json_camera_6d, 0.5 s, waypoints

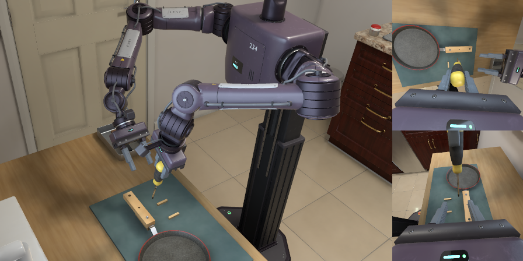R -170 103 1270, 39 92 -6, -80 31 -51, 50. L -96 107 1141, -24 60 76, -47 -76 45, 30. Base. Camera 1042, 7 -80 -60
{"right": {"position": [-0.170, 0.103, 1.270], "rotation": [0.447, -0.250, -0.859, -0.804, 0.308, -0.509], "gripper": 0.050}, "left": {"position": [-0.096, 0.107, 1.141], "rotation": [-0.851, 0.250, -0.462, -0.468, -0.761, 0.449], "gripper": 0.030}, "base": [0.000, 0.000, 0.000]}

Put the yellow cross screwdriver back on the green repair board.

{"right": {"position": [-0.109, 0.077, 1.247], "rotation": [0.432, -0.278, -0.858, -0.805, 0.310, -0.505], "gripper": 0.050}, "left": {"position": [-0.077, 0.114, 1.205], "rotation": [-0.809, 0.301, -0.504, -0.444, -0.875, 0.190], "gripper": 0.000}, "base": [0.000, 0.000, 0.000]}
